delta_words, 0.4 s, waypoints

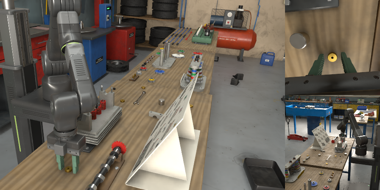R -212 567 692, 0 100 0, 96 0 -28, 42. Base. Camera 1400, 2 40 92, 100 -5 0

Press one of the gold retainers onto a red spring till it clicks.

R right 0 close 40 B500500500
